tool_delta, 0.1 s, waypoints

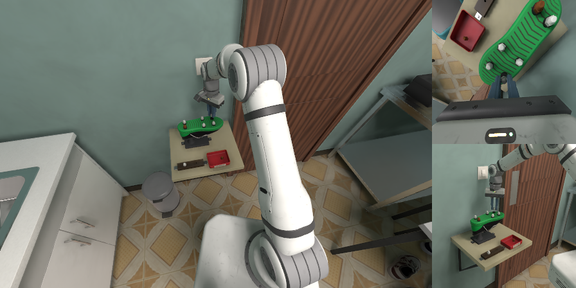R -21 578 637, 0 100 -1, -83 0 56, 13. Camera 749, 0 79 61, 100 0 0

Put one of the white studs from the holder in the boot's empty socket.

R500500502500500500494
